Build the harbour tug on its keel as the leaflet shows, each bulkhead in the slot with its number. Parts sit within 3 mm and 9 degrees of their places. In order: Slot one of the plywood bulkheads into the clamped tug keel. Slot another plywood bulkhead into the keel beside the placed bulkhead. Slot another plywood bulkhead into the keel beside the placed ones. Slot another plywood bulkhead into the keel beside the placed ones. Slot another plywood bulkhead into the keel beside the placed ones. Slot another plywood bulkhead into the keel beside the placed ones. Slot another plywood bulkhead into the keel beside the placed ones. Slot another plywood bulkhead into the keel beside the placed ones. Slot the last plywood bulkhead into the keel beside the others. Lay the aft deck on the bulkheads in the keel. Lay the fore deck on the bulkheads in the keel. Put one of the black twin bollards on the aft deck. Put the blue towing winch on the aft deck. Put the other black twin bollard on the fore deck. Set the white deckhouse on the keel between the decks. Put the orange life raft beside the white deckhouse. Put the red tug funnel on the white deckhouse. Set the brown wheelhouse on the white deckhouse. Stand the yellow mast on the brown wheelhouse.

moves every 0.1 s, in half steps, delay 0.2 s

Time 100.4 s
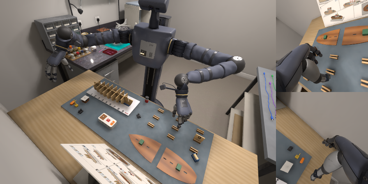C542 R394608400500600500455500411096t515488623i521606624m504606625r487607622l472604602e394596493 L560641351500600495480505598040t515491624i515414626m506456574r490460567l478461560e631580403

L586510454502428498500
L568510464502444498500e483494486
L545508475502462498500
L526504485500476500500
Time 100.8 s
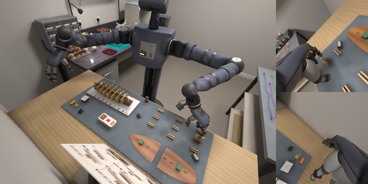C542 R394608400500600500455500411096t515488623i521606624m504606625r487607622l472604602e394596492 L581643340502600497428504569041t515491624i515414626m506456574r490460567l478461560e629581402

L512502494500488500500
L504500499
hold
L500500500
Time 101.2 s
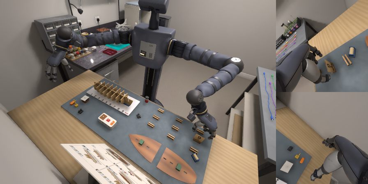C542 R394608400500600500455500411096t515488623i521606624m504606625r487607622l472604602e394596492 L588645337503600498415503552041t515491624i515414626m506456574r490460567l478461560e627581400

L500504500t500496500i500503500
L500522500t500495500i500504500
L500538500500502500500t500495500
L500534500t500496500i500504500
L500520498t500497500i500504500
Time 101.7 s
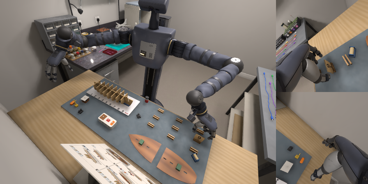C542 R394608400500600500455500411096t515488623i521606624m504606625r487607622l472604602e394596492 L588647336503600498415503553037t515489624i515417626m506456574r490460567l478461560e627581400

Lt500497500i500505500
Lt500497500i500505500
Lt500496500i500506500
Lt500496500i500506500
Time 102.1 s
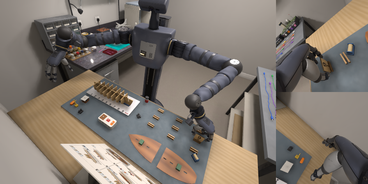C542 R394608400500600500455500411096t515488623i521606624m504606625r487607622l472604602e394596492 L588652336503600498415503553030t515484624i515422626m506456574r490460567l478461560e626582399

Lt501500500i500502500
L500498502t500495499i500506499m500500499r500500499l500500499
L500482502t501489498i501511497m500500497r500500497l501500497
L496464501500502500500t501485498i502514497
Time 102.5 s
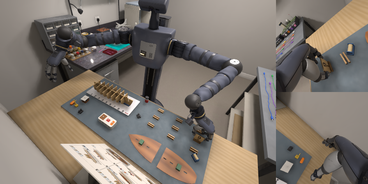C542 R394608400500600500455500411096t515488623i521606624m504606625r487607622l472604602e394596492 L588652336503600498415503553027t515483625i515425626m506457574r490460567l478461560e627582399

L479446512500508500500t501485498m500500497r500500497
L459438526500518500500t501484497i501514497m500500497r500500497l501500497
L431442542500530500500m500500497e496480499
L407456557500542500500m500500497r499500497e489480493
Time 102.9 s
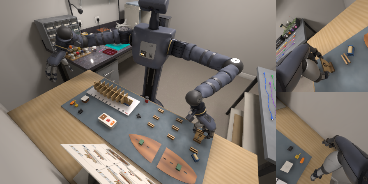C542 R394608400500600500455500411096t515488623i521606624m504606625r487607622l472604602e394596492 L586645337503600498417503556025t515482624i516427625m506457571r491460564l479461557e627581400

L398468563500546500500t501486497m500500497r499500497l500500498e480480487
L395474565502546498500e473478482
L393478564502548500500t500485497m500500497r500499497l500500498
L393482564502548500500
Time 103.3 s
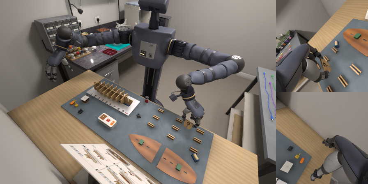C542 R394608400500600500455500411096t515488623i521606624m504606625r487607622l472604602e394596492 L568634348502600497436504576025t515482624i515427625m506456568r490460560l479460555e625577399

L395486565502548500500m500500497r500499498l500499498
L393488564500548502500e439476472
L393490564500548502500e432474473
L393490564502546500500m500498499r500499499l500499499e428478472
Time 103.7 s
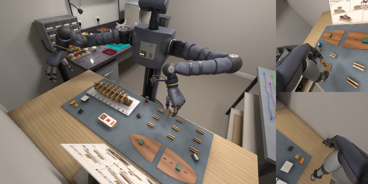C542 R394608400500600500455500411096t515488623i521606624m504606625r487607622l472604602e394597492 L545630362502600497467503594025t514482624i515427625m506456564r490459558l479460552e616573393

L393492566502546500500e422482474
L393494566502548500500e421484478
L395498565502548502500r500498499e420488484
L396500563502548502500e421494486
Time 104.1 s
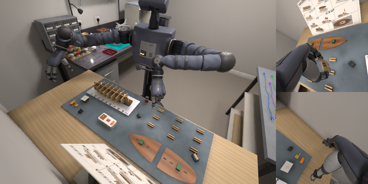C542 R394608400500600500455500411096t515488623i521606624m504606625r487607622l472604602e394596493 L521628376501600497502503600026t514482624i515427625m506455563r490458556l478459551e600568387

L403502558500544502500e422496491
L414506553500538502500e430500494
L438508537500528500500
L463508520502518500500
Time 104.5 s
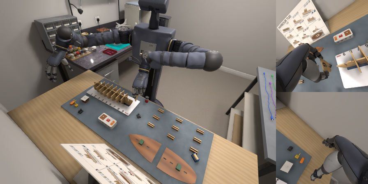C542 R394608400500600500455500411096t515488623i521606624m504606625r487607622l472604602e394596492 L498628389499600497536503593026t514482624i515427625m506454563r490457556l478459551e582566383

L484504509502508502500
hold
hold
hold
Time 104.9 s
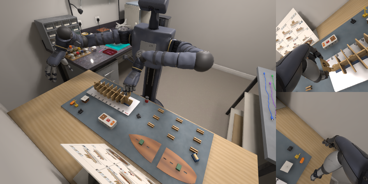C542 R394608400500600500455500411096t515488623i521606624m504606625r487607622l472604602e394596492 L489630395499600498550502587026t514482624i515427625m506454563r490457556l478459551e574567383

L500508500
L498514500
L498522500
L500526500
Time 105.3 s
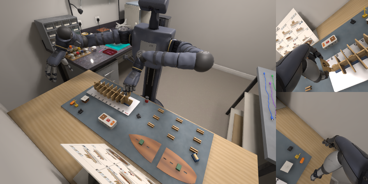C542 R394608400500600500455500411096t515488623i521606624m504606625r487607622l472604602e394596492 L489631395499600498550503587026t514482624i515427625m506454563r490457556l478459551e573568382

L500528500
L502528500
L502528498
L502528500e494510499
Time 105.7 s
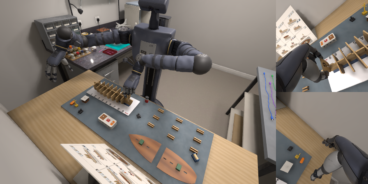C542 R394608400500600500455500411096t515488623i521606624m504606625r487607622l472604602e394596492 L488636395499600498550503587026t514482624i515427625m506454563r490457556l478459551e573570382

L500532500
L500536500
L500530500
L500518500
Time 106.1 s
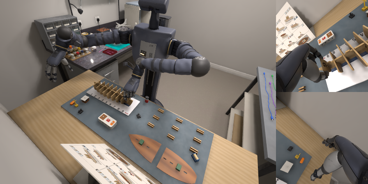C542 R394608400500600500455500411096t515488623i521606624m504606625r487607622l472604602e394596492 L489642395499600498550503587026t514482624i515427625m506454563r490457556l478459551e571574381

hold
hold
Lt501489498i502511498
L500500500t500496500i500504500
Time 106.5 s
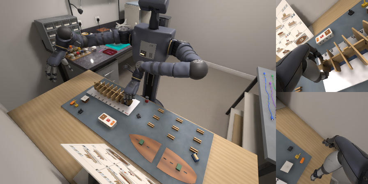C542 R394608400500600500455500411096t515488623i521606624m504606625r487607622l472604602e394596492 L488646395498600498550503587026t514482624i515427625m506454563r490457556l478459551e571576381

Lt500501500i500499500
Lt500502500i500498500
Lt500503500i500497500
L502496500t500504500i500496500
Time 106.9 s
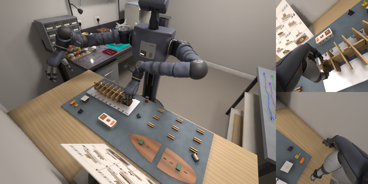C542 R394608400500600500455500411096t515488623i521606624m504606625r487607622l472604602e394596492 L488646395498600498550503587027t514483624i515426625m506454563r490457556l478459551e571576381

L502480500t501504500i500495500m500501505r500502504l500500503
L503462497m500502507l500501503
L519458471500488500500m500502507r500502507l501502506e523470505
L540462441500472500500m500501507r500501504l500501504
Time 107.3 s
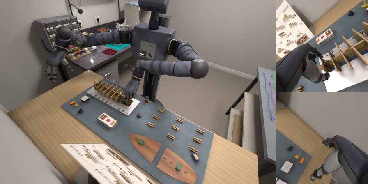C542 R394608400500600500455500411096t515488623i521606624m504606625r487607622l472604602e394596492 L489644395498600498550503587034t514487624i515420625m506455565r490458557l478459552e571576381

L558480413500458500500l500500503
L571496395500450500500r500500502l500500502
L576508388500446500500e556504504
L576512388500446498500m500500501r500500502
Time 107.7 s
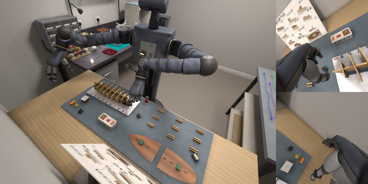C542 R394608400500600500455500411096t515488623i521606624m504606625r487607622l472604602e394596493 L498637380499600497528503596035t515488624i515419625m506457573r490459562l478460557e580572382

L576512388498446498500r500500502l500500501
L574516388498446500500
L576518388500448500500e520514502
L576520390500448500500r500501501l501500501e510512500
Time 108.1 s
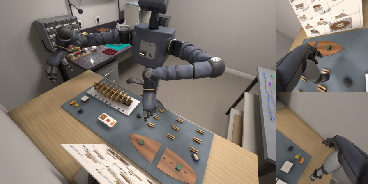C542 R394608400500600500455500411096t515488623i521606624m504606625r487607622l472604602e394596493 L516640356500600498487502599035t515488624i515419625m506457574r490459565l478460558e591574383

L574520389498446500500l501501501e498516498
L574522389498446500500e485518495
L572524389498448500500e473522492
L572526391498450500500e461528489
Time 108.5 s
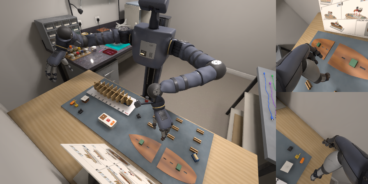C542 R394608400500600500455500411096t515488623i521606624m504606625r487607622l472604602e394596493 L533644332501600498449502586035t515488624i515419625m506457574r490460566l479461560e594577383

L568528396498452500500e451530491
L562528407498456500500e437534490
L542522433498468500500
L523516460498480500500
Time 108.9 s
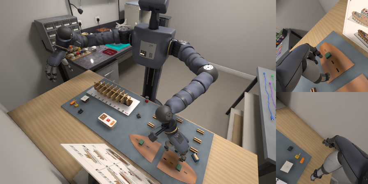C542 R394608400500600500455500411096t515488623i521606624m504606625r487607622l472604602e394596493 L549650309501600499421502561035t515488624i515419625m506457574r490460566l479461560e586583381

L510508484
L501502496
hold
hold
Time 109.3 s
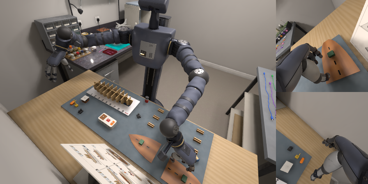C542 R394608400500600500455500411096t515488623i521606624m504606625r487607622l472604602e394596493 L554653302501600499414502551035t515488624i515419625m506457574r490460566l479461560e577588380

hold
L500500500
L503500495496500501500t500495500i500505500
L507498487490500506500
L512498476480500514500t500495500i500505500
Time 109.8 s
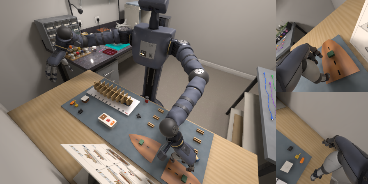C542 R394608400500600500455500411096t515488623i521606624m504606625r487607622l472604602e394596493 L554653301502600498414502551035t515488624i515419625m506457574r490460566l479461560e577588380

L517498461466502523500t500496500i500503500
L519500459464502525500i500503500
L515502471473502519500t500493499i501508499m500500498r500499498l500499498
L506502483485500511500t500499500i500502500m500499500r499500500l500499500
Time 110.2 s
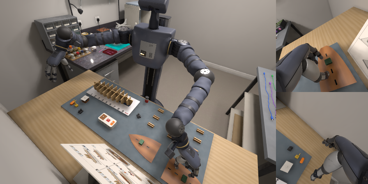C542 R394608400500600500455500411096t515488623i521606624m504606625r487607622l472604602e394596493 L556653294490597480414502551026t515482624i515425625m506457574r490460566l479461560e584588381

L501502494i500499500
L500500500498500502500m500500501r500500501l500500501
hold
hold
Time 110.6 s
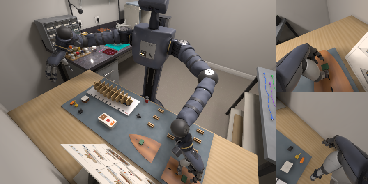C542 R394608400500600500455500411096t515488623i521606624m504606625r487607622l472604602e394596493 L557653291483594471414501551023t515480624i515427625m506456574r490460566l479460559e590589382

L502518500t500495500i500504500
L500534500e488508497
L500532500i500504500e490510498
L500516498t500496500i500504500e496504501
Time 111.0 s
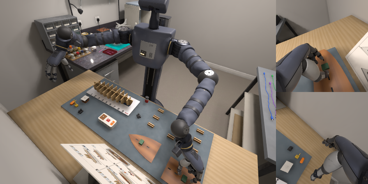C542 R394608400500600500455500411096t515488623i521606624m504606625r487607622l472604602e394596493 L558656291483594470414501551021t515479624i515428625m506457574r490460566l479460560e590590382

L502506500t500497500i500504500e498502500
Lt500497500i500504500
Lt500497500i500505500
Lt500497500i500505500
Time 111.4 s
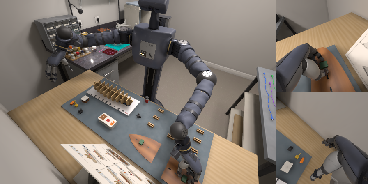C542 R394608400500600500455500411096t515488623i521606624m504606625r487607622l472604602e394596492 L558659291483594470414501551014t515474624i515432625m506457574r490460566l479460560e589591382

Lt500496500i500505500
Lt500496500i500505500
Li500505500
L500496500t500498499i500503499
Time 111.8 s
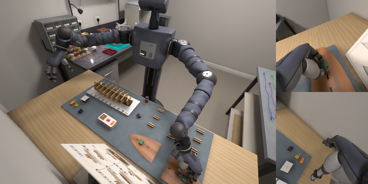C542 R394608400500600500455500411096t515488623i521606624m504606625r487607622l472604602e394596493 L558659291483594470414501551008t515471624i515437626m506457574r490460566l479460560e589591382

L498482502t500493498i501508497m500500498r500500498l500500498
L494466507500504500500t501487496i502513495m500500497r500500497
L477452530500520500500t501486496l501500497
L455448555502538500500t501485496i502512496m500500497r500500497
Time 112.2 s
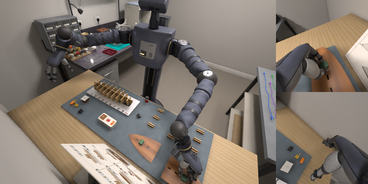C542 R394608400500600500455500411096t515488623i521606624m504606625r487607622l472604602e394596493 L557657291483594470414501552007t515470624i516439625m506457573r490460565l479460559e589590382

L436452576502552500500m500500497r500500497l501499498
L425462588500558500500m500500497l500500498e557474519
L422468593500562500500i502513496m500500497r500500497l500500498e551478520
L419472595502564500500e541484517
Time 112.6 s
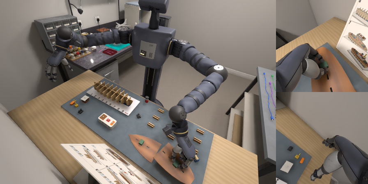C542 R394608400500600500455500411096t515488623i521606624m504606625r487607622l472604602e394596493 L546646304475594477434501575006t515469624i516440625m506456569r490460562l479460556e600584384

L417476594502566502500m500500497r500500497l500499498e528490512
L417478594502566502500e522486511
L417480594502566500500t502487496m500500497r500499498l500499498
L417482596502564500500
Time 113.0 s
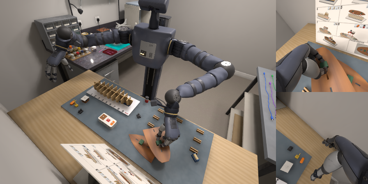C542 R394608400500600500455500411096t515488623i521606624m504606625r487607622l472604602e394596493 L528641324467594491476501597006t515469624i515439625m507456566r491460559l479460554e609580388

L415482596502564500500
L414484593500566502500m500499498r499499499l500499499e481486494
L414486593500566502500
L413486595502566500500
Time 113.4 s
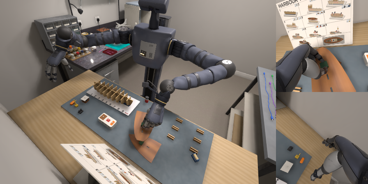C542 R394608400500600500455500411096t515488623i521606624m504606625r487607622l472604602e394596492 L509637346467594508523500597006t515469624i515439625m507456564r491459557l479459552e609579388

L413486595502566500500r500499499l500500499
L413488595502564500500e436488482
L413490595502564500500
L413490597500566502500
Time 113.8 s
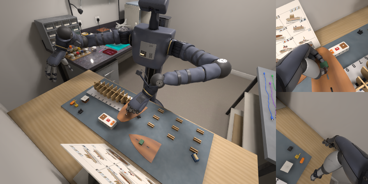C542 R394608400500600500455500411096t515488623i521606624m504606625r487607622l472604602e394597492 L491634367475594522567500575006t515469624i515439625m507455562r490458556l478458551e601576385

L413494597502566502500
L413494597502564500500
L413496597500564500500e388526496
L413498597500564500500e382532504
